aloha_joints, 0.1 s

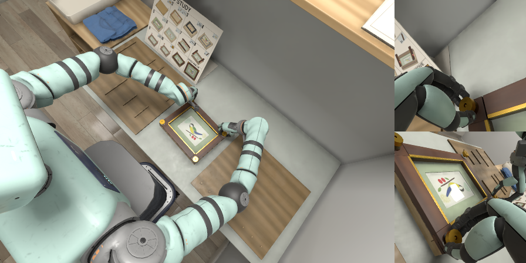R joints 56 32 -43 52 122 -96 -58, 538 -170 56, 0 -1 -100, -21 98 -1, 17, tips 13 24 104, 20 53 105, 5 54 105. L joints 70 27 -81 79 60 -88 121, 559 65 57, -1 0 -100, -96 -29 1, 17, tips 13 -25 104, 20 -55 105, 4 -53 105. Torso joints 301. Base. Camera 183 -228 871, 31 18 -93, 68 -73 8
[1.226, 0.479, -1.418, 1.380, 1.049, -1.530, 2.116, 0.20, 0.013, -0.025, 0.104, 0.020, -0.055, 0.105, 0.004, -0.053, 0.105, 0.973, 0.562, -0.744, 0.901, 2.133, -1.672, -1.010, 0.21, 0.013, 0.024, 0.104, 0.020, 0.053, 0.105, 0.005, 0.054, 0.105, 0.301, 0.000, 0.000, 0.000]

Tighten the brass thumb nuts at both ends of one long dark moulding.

[1.231, 0.598, -1.464, 1.457, 0.954, -1.146, 1.652, 0.02, 0.014, -0.038, 0.099, 0.019, -0.046, 0.103, 0.005, -0.047, 0.102, 0.850, 0.680, -0.740, 1.197, 1.918, -1.334, -0.667, 0.03, 0.014, 0.038, 0.099, 0.019, 0.045, 0.102, 0.005, 0.047, 0.102, 0.301, 0.000, 0.000, 0.000]
